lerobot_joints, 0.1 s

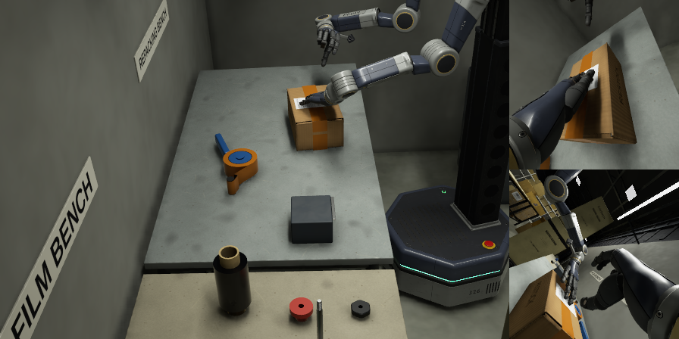R joints 4 14 30 65 84 -105 -124, 457 -133 214, 46 74 -50, -14 61 78, 70, tips 15 4 125, 24 89 125, 6 89 125, -10 40 66, -21 40 60. L joints -3 31 3 49 44 -74 -90, 532 59 84, 4 -13 -99, -18 97 -14, 29, tips 56 -104 74, 27 -144 97, 1 -153 102, -17 -142 101, -40 -120 88. Torso joints 734. Base. Camera 1094 1782 1113, -15 -82 -56, -97 23 -8
{"right_j1.pos": 3.9, "right_j2.pos": 14.2, "right_j3.pos": 29.6, "right_j4.pos": 65.4, "right_j5.pos": 83.7, "right_j6.pos": -105.4, "right_j7.pos": -124.2, "right_grip.pos": 73, "right_thumb_x.pos": 14.9, "right_thumb_y.pos": 4.0, "right_thumb_z.pos": 124.6, "right_index_x.pos": 23.9, "right_index_y.pos": 89.4, "right_index_z.pos": 125.3, "right_middle_x.pos": 6.2, "right_middle_y.pos": 89.4, "right_middle_z.pos": 125.3, "right_ring_x.pos": -9.9, "right_ring_y.pos": 40.0, "right_ring_z.pos": 66.0, "right_little_x.pos": -21.5, "right_little_y.pos": 39.5, "right_little_z.pos": 59.6, "left_j1.pos": -2.9, "left_j2.pos": 31.1, "left_j3.pos": 3.1, "left_j4.pos": 48.8, "left_j5.pos": 44.3, "left_j6.pos": -74.4, "left_j7.pos": -90.2, "left_grip.pos": 31, "left_thumb_x.pos": 55.7, "left_thumb_y.pos": -103.8, "left_thumb_z.pos": 74.4, "left_index_x.pos": 27.0, "left_index_y.pos": -143.5, "left_index_z.pos": 97.3, "left_middle_x.pos": 1.0, "left_middle_y.pos": -152.9, "left_middle_z.pos": 102.2, "left_ring_x.pos": -17.3, "left_ring_y.pos": -142.3, "left_ring_z.pos": 100.9, "left_little_x.pos": -39.6, "left_little_y.pos": -120.5, "left_little_z.pos": 88.4, "t1.pos": 734.5, "forward.pos": 0.0, "left.pos": 0.0, "turn_left.pos": 0.0}

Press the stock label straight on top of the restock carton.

{"right_j1.pos": 3.9, "right_j2.pos": 14.0, "right_j3.pos": 29.6, "right_j4.pos": 65.8, "right_j5.pos": 83.8, "right_j6.pos": -105.5, "right_j7.pos": -124.0, "right_grip.pos": 73, "right_thumb_x.pos": 15.0, "right_thumb_y.pos": 4.8, "right_thumb_z.pos": 124.6, "right_index_x.pos": 23.8, "right_index_y.pos": 89.6, "right_index_z.pos": 125.2, "right_middle_x.pos": 6.1, "right_middle_y.pos": 88.9, "right_middle_z.pos": 125.3, "right_ring_x.pos": -9.9, "right_ring_y.pos": 40.0, "right_ring_z.pos": 65.5, "right_little_x.pos": -20.9, "right_little_y.pos": 39.6, "right_little_z.pos": 59.0, "left_j1.pos": -2.4, "left_j2.pos": 30.0, "left_j3.pos": 2.2, "left_j4.pos": 53.0, "left_j5.pos": 42.2, "left_j6.pos": -77.5, "left_j7.pos": -87.5, "left_grip.pos": 29, "left_thumb_x.pos": 55.7, "left_thumb_y.pos": -103.8, "left_thumb_z.pos": 74.5, "left_index_x.pos": 26.5, "left_index_y.pos": -143.0, "left_index_z.pos": 97.5, "left_middle_x.pos": 7.1, "left_middle_y.pos": -149.8, "left_middle_z.pos": 105.5, "left_ring_x.pos": -17.3, "left_ring_y.pos": -144.6, "left_ring_z.pos": 98.6, "left_little_x.pos": -40.2, "left_little_y.pos": -122.6, "left_little_z.pos": 85.3, "t1.pos": 734.0, "forward.pos": 0.0, "left.pos": 0.0, "turn_left.pos": 0.0}
